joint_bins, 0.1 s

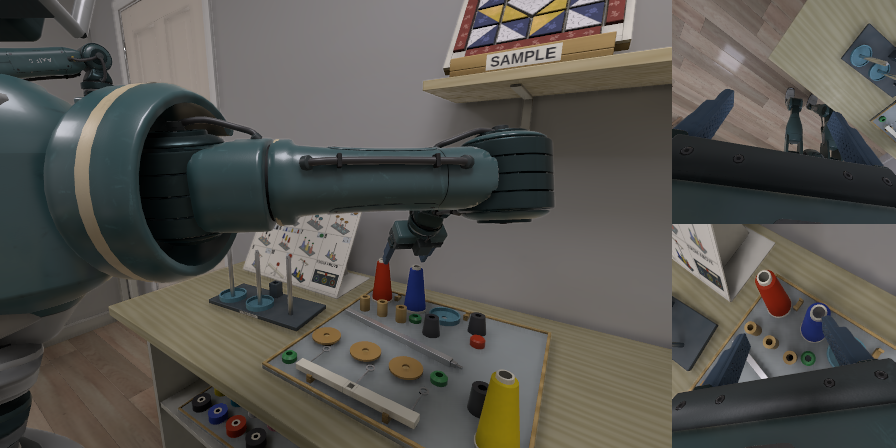R joints 96 78 -109 89 -74 39 -20, 546 -443 964, 59 26 -77, 38 -92 -2, 84. L joints 136 41 -118 72 -60 104 -154, 494 308 1231, 0 0 -100, 0 -100 0, 110. Torso joints 411. Base. Camera -224 -430 1217, 96 20 -22, 20 -98 -1

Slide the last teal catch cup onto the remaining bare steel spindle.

113 124 135 106 159 131 85 196 128 128 128 128 128 128 128 255 128 128 128 128
